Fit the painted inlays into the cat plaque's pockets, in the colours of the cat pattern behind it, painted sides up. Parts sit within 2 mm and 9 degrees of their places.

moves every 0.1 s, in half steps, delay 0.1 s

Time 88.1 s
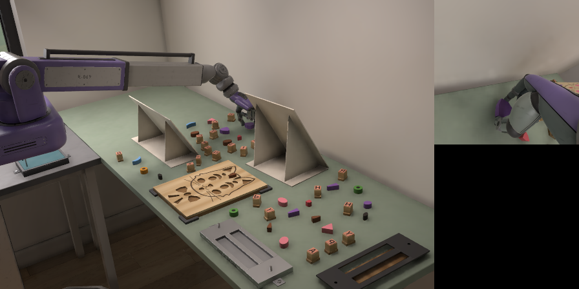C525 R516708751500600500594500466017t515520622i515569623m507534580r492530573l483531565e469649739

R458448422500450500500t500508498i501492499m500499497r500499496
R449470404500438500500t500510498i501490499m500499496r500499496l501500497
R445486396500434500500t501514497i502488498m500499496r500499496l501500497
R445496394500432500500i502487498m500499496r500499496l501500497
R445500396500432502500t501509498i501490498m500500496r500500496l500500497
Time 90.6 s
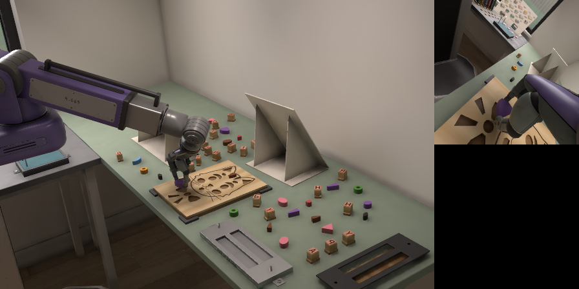C525 R455709638502600501438500578015t515521622i515569623m507533572r492529565l483531558e452651622

R500502500t501510498i502490498l501500500
Rt500507499i501492499
Rt500505499i500494499m500500502r499500500l501500502
Rt501509499i501491499m500500503r499500501l501500503
Rm500500501r499500500l501500502
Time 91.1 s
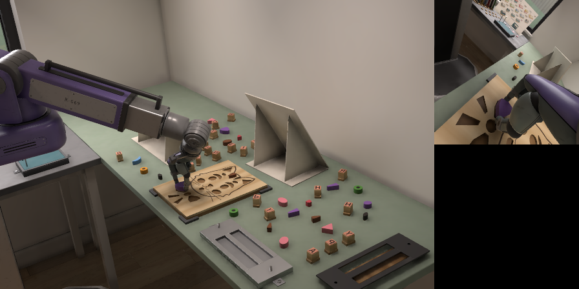C525 R455710638501600501438500578016t514520622i515569623m507532572r492529565l483531558e452651622

R498500500r500500498
Rt501506499i501494499m500500501r500500499
Rt500505499i500496500m500500502r500500501l501501503
Rt500504499i500497500m500501504r500501503l501501504
Rm500501505r499501504l500501505
Rt501503500i500498500m500501506r499501504l500500505
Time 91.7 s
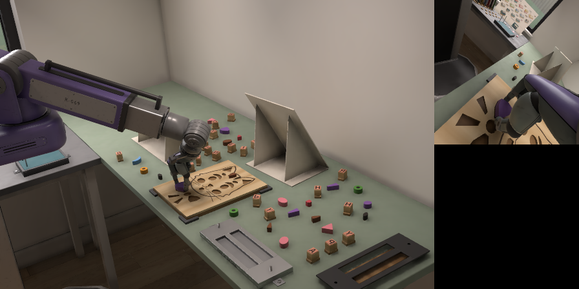C525 R455710638501600501438500578017t514519622i515568623m507533575r492530569l483531561e452651622

R500500502m500501505r499500503l500500505
R500502502500502502500m499501504r500500503
R500506500t500503499m499501503l501501503
R500508498r500500501
R498506500m500501502r500500501l500501502
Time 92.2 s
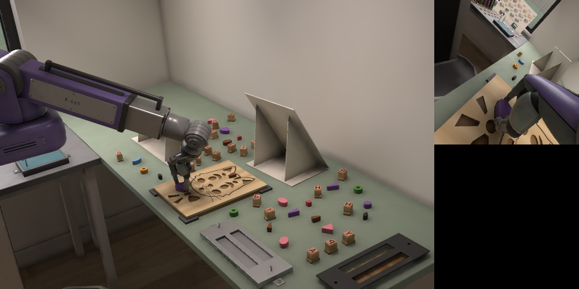C525 R455711638500600501439499579018t515518622i515568623m506534582r492530574l482531566e452652622

R498502500t500505500
Rt500509498i500495499m500500499r500500498l501500500
Rt501510498i501494499m500499496r500499496l501500497
Rt500506499i500496499m500499497r500499497
R500500500498500500500t500501500i500498500m500500501r500500501l500500501
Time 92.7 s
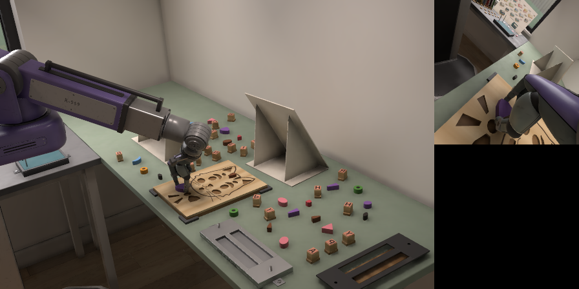C525 R455712638500600501439499579017t515520622i515569623m506535581r492530573l482531565e452653622

Rt500499500i500500501
Rt500498500i500501500
hold
Rt500498500i500501500
R500496500t500497500i500503500m500500501
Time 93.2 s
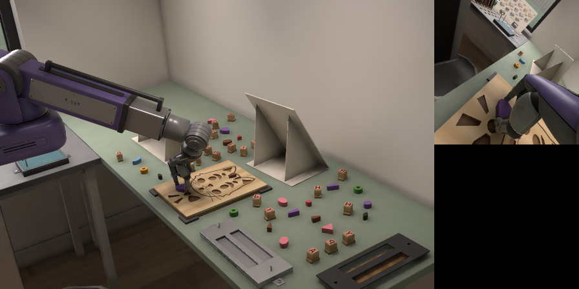C525 R455712638500600500439500579020t515517622i515570623m506535583r492530575l482531567e452653622

R500480500t500494500i500508500m500501502r500500501l500501502
R503462497502504500500t500493500i500512500m500501502r500501502
R521444486502516500500t500496500i500509500m500501502l500501502
R545438474500532500500t500499500l500501502
R571454462500548500500t500501500m500500501r500500501
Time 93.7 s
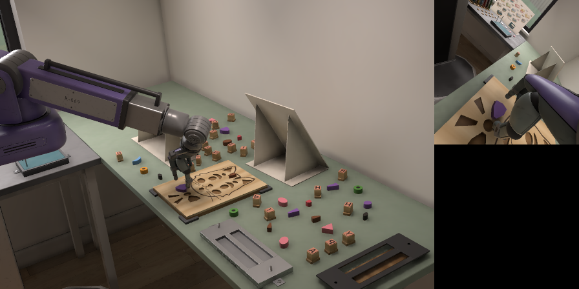C525 R458703636500600501445500584033t515511622i515581623m506536586r492531577l482532569e454644618

R589476453500560500500t501502500m500500501
R598490448500566500500
R600496446500570500500l500500501
R602500445500570498500t500501500
R602500445500570498500
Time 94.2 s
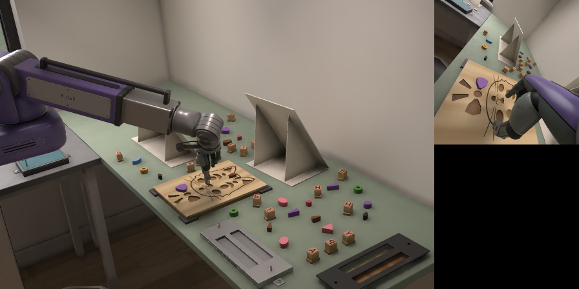C525 R482698624499600501498499600032t515512622i515582623m506536587r492531578l482533570e464642602

R600500446500568498500
R600500446500570498500
R600500446498570499500
R600498446498570499500
R600498446499568496500
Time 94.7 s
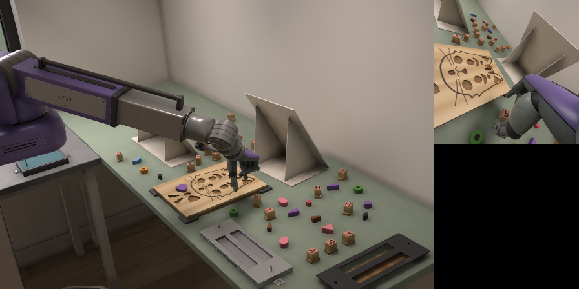C525 R508699610498600500556501583031t515513622i515582623m506536587r492531578l482533570e475642592

R600500446499568496500
R596504449497568497500
R591510452498564499500
R575522461500552498500
R555532472499538496500
